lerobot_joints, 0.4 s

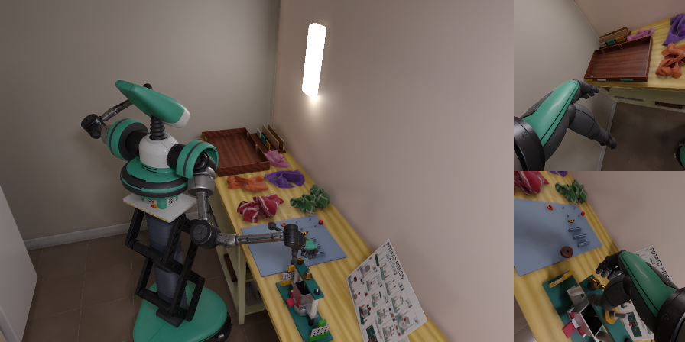R joints -50 27 92 89 85 -87 -56, 11 -692 1046, 1 0 -100, 98 -19 1, 43, tips 15 18 124, 21 75 126, 4 76 126, -13 76 122, -27 78 109. L joints 31 80 -1 129 78 -90 38, 394 314 1250, 0 0 -100, -100 0 0, 96, tips 15 12 123, 21 -106 124, 4 -106 125, -13 -107 122, -28 -104 102. Torso joints 388. Base. Camera -960 -1010 2044, 75 41 -52, 50 -86 4
{"right_j1.pos": -49.6, "right_j2.pos": 26.6, "right_j3.pos": 92.4, "right_j4.pos": 89.1, "right_j5.pos": 85.0, "right_j6.pos": -87.3, "right_j7.pos": -56.0, "right_grip.pos": 45, "right_thumb_x.pos": 15.2, "right_thumb_y.pos": 17.8, "right_thumb_z.pos": 124.4, "right_index_x.pos": 21.2, "right_index_y.pos": 75.2, "right_index_z.pos": 125.5, "right_middle_x.pos": 3.9, "right_middle_y.pos": 76.1, "right_middle_z.pos": 125.5, "right_ring_x.pos": -12.6, "right_ring_y.pos": 76.3, "right_ring_z.pos": 121.5, "right_little_x.pos": -27.2, "right_little_y.pos": 78.2, "right_little_z.pos": 109.4, "left_j1.pos": 30.6, "left_j2.pos": 80.4, "left_j3.pos": -0.7, "left_j4.pos": 128.7, "left_j5.pos": 77.7, "left_j6.pos": -89.6, "left_j7.pos": 38.2, "left_grip.pos": 100, "left_thumb_x.pos": 15.1, "left_thumb_y.pos": 12.0, "left_thumb_z.pos": 123.1, "left_index_x.pos": 21.1, "left_index_y.pos": -105.7, "left_index_z.pos": 124.2, "left_middle_x.pos": 4.0, "left_middle_y.pos": -106.2, "left_middle_z.pos": 125.3, "left_ring_x.pos": -12.5, "left_ring_y.pos": -106.9, "left_ring_z.pos": 121.5, "left_little_x.pos": -28.1, "left_little_y.pos": -104.4, "left_little_z.pos": 102.2, "t1.pos": 388.4, "forward.pos": 0.0, "left.pos": 0.0, "turn_left.pos": 0.0}

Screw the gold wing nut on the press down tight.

{"right_j1.pos": -48.0, "right_j2.pos": 27.2, "right_j3.pos": 89.4, "right_j4.pos": 93.8, "right_j5.pos": 83.2, "right_j6.pos": -85.7, "right_j7.pos": -50.5, "right_grip.pos": 45, "right_thumb_x.pos": 15.3, "right_thumb_y.pos": 18.0, "right_thumb_z.pos": 124.4, "right_index_x.pos": 21.2, "right_index_y.pos": 75.3, "right_index_z.pos": 125.5, "right_middle_x.pos": 3.9, "right_middle_y.pos": 76.2, "right_middle_z.pos": 125.5, "right_ring_x.pos": -12.5, "right_ring_y.pos": 76.5, "right_ring_z.pos": 121.4, "right_little_x.pos": -27.1, "right_little_y.pos": 78.1, "right_little_z.pos": 109.4, "left_j1.pos": 31.4, "left_j2.pos": 80.3, "left_j3.pos": -1.4, "left_j4.pos": 128.7, "left_j5.pos": 77.5, "left_j6.pos": -89.8, "left_j7.pos": 38.3, "left_grip.pos": 100, "left_thumb_x.pos": 15.0, "left_thumb_y.pos": 12.0, "left_thumb_z.pos": 123.1, "left_index_x.pos": 21.1, "left_index_y.pos": -105.7, "left_index_z.pos": 124.2, "left_middle_x.pos": 4.0, "left_middle_y.pos": -106.2, "left_middle_z.pos": 125.3, "left_ring_x.pos": -12.6, "left_ring_y.pos": -106.9, "left_ring_z.pos": 121.5, "left_little_x.pos": -28.1, "left_little_y.pos": -104.4, "left_little_z.pos": 102.2, "t1.pos": 388.4, "forward.pos": 0.0, "left.pos": 0.1, "turn_left.pos": 0.0}
